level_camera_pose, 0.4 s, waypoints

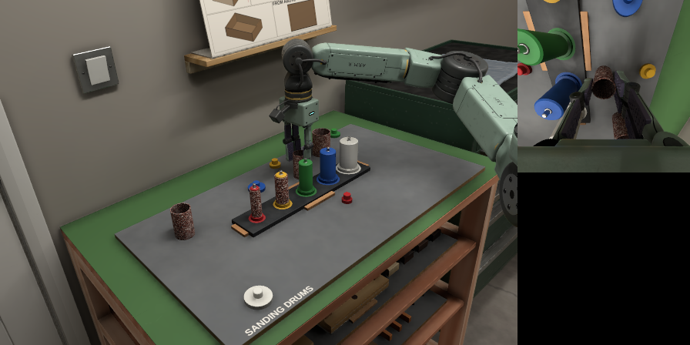R 68 505 999, 0 100 0, -65 0 76, 35. Base. Camera 579, -4 48 88, 100 7 0
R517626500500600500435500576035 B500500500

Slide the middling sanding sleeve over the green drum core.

R518603490500600500435500576033
